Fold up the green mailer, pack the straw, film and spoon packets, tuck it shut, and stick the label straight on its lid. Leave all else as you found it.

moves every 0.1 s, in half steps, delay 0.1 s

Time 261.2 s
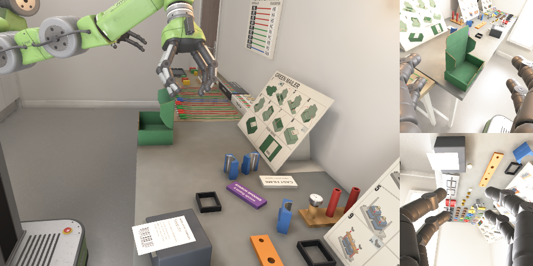C525 R499542396519585451593501537050t518467647i518533647m482533647r482467647e418525434 L426546575558532425425486436120t518568647i518432647m482432647r482568647e347548562

hold
Rt500496501i500504501m500504501r500496501
Rt500479501i500522501m500521501r500478501
Rt500456495i500545495m500545495r500455495
Rt500444483i500558484m500558484r500442484
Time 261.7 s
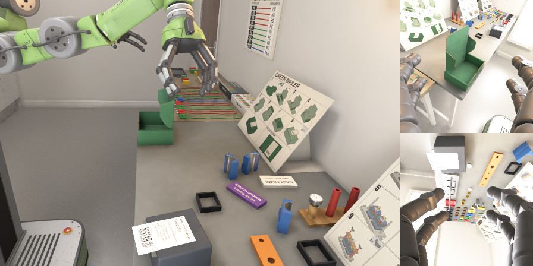C525 R499542396519585450593501537077t518453648i518546648m482546648r482454649e418525434 L426546575558532425425486436120t518568647i518432647m482432647r482568647e347548562

Rt500456480i500546481m500546481r500453481
Rt500477486i500527485m500527485r500473485
Rt500489492m500511492r500489492
hold
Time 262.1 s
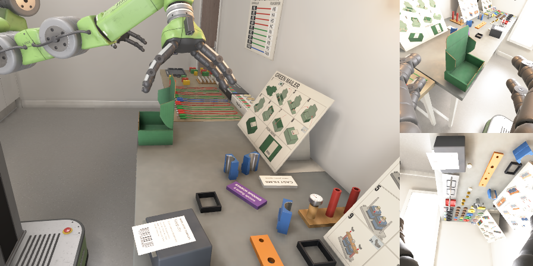C525 R499542396519585450593501537126t518407634i518600630m482600630r482400630e418525434 L426546575558532425425486436120t518568647i518432647m482432647r482568647e347548562

Rt500495495
Rt500499498
hold
R495510516504502500500t500505504i500494504m500493504r500507504
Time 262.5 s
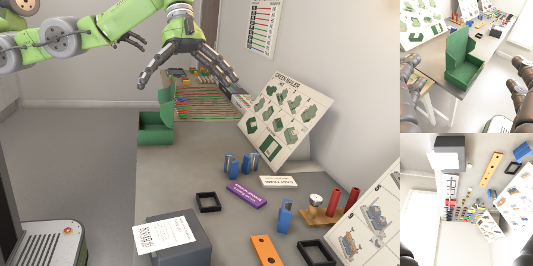C525 R499542396519585450593501537126t518399627i518602629m482602629r482398629e418525434 L426546575558532425425486436120t518568647i518432647m482432647r482568647e347548562

R490530543513506503500t500511509i500488508m500488508r500513508
R488546566521508505500t500511509i500487508m500487508r500513508
R487550573523510506500t500512509i500489507m500488508r500512508
R487550573523510506500t500505504i500492505m500493505r500506504
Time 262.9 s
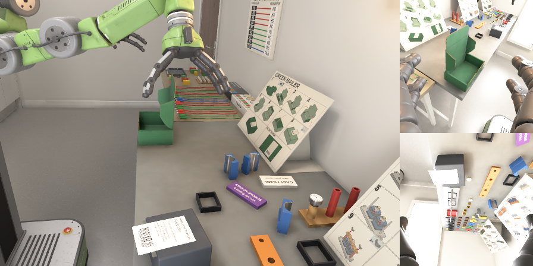C525 R497550407514590460595500533126t518412638i518589637m482588638r482412638e417525437 L426546575558532425425486436120t518568647i518432647m482432647r482568647e347548562

R487548573523508506500t500505503i500494504m500495503r500504503
R486550572521508507500t500501500i500498501m500498501r500501501
R486550572523508506500t500506503i500491504m500490504r500510504
R488550571523510506500t500501501i500498501m500499501r500502501
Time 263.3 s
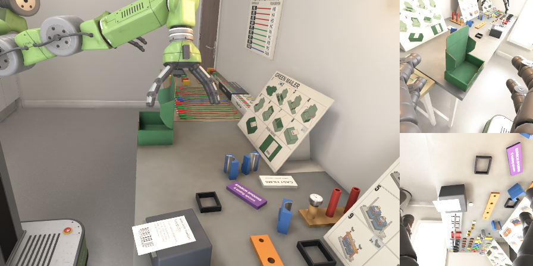C525 R494561423508596473596499527126t518417641i518582641m482582642r482418641e415525441 L426546575558532425425486436120t518568647i518432647m482432647r482568647e347548562

R486550572523510506500t500502501i500495502m500496502r500505502
R486550572522508505500t500509504i500485506m500485506r500515506
R486550572522508505500t500501500i500501500m500499500r500499500
R486552572523508506500t500497500i500506498m500506498r500494498
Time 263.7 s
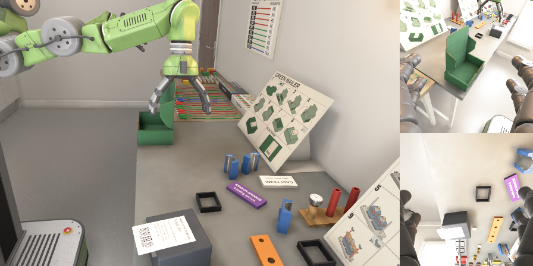C525 R492572438503599488598500520126t518423644i518573646m482572646r482427646e414526444 L426546575558532425425486436120t518568647i518432647m482432647r482568647e347548562

R488550571523508506500t500495498m500510496
R489538555518508505500
R494520528510504502500
R496504506
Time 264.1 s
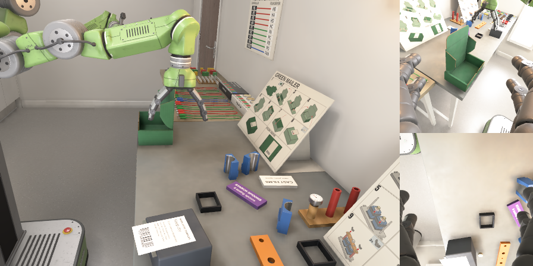C525 R490580449499600499599501515126t518418642i518581642m482582642r482418642e414528446 L426546575558532425425486436120t518568647i518432647m482432647r482568647e347548562

hold
hold
hold
hold
B501497500
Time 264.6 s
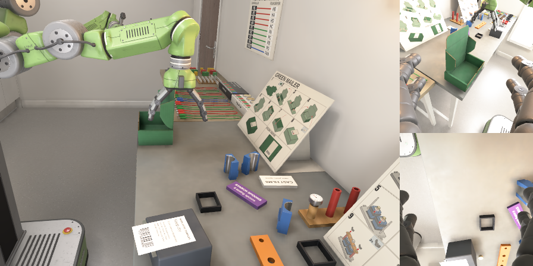C525 R490580449499600500599501516126t518418642i518581642m482582642r482418642e414528445 L426546575558532425425486436120t518568647i518432647m482432647r482568647e347548562

B502493500
L498498496 B503488500
B505483500
B506477500
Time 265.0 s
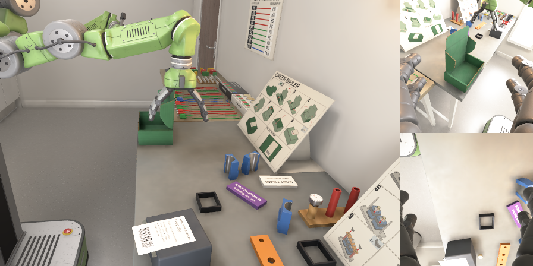C525 R491579447499600499599501516126t518418642i518581642m482582642r482418642e416528441 L428546573558532425425486436120t518568647i518432647m482432647r482568647e349549558

B508472500
B509467500
B510462500
R497500499 B511457500
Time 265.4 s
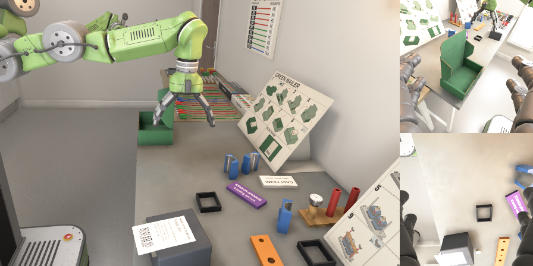C525 R497580435499600499599501516126t518418642i518581642m482582642r482418642e422528429 L433546561558532425425486436120t518568647i518432647m482432647r482568647e355548546

B512453499
B514449499
B515446500
B516442500
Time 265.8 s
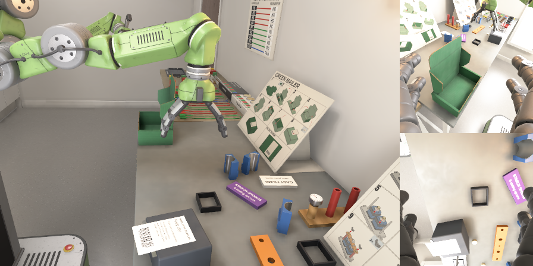C525 R505580417499600499599501515126t518418642i518581642m482582642r482418642e430528410 L442546543558532425424486436120t518568647i518432647m482432647r482568647e364548527

B516439500
B517435499
B518433500
B519431500
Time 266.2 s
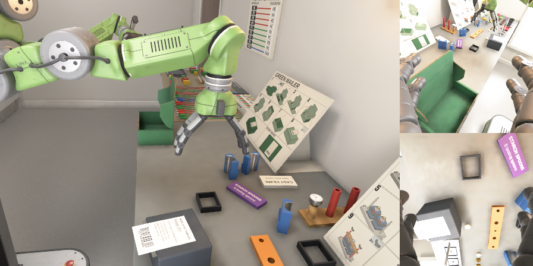C525 R516580393499600499599501515126t518418642i518581642m482582642r482418642e442528386 L453546519558532425424486436120t518568647i518432647m482432647r482568647e375548502

B519429500
B519427499
B520426499
B520426500
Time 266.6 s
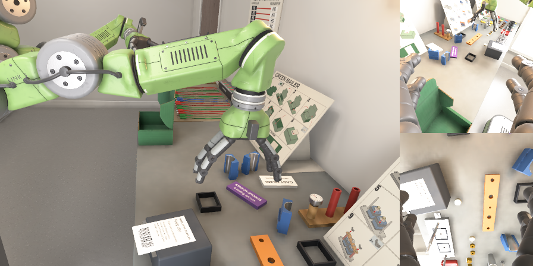C525 R529580365499600499599501515126t518418642i518581642m482582642r482418642e455528358 L466546491558532425424486436120t518568647i518432647m482432647r482568647e389548475

B520425500
B520424500
B520425499
B520426500
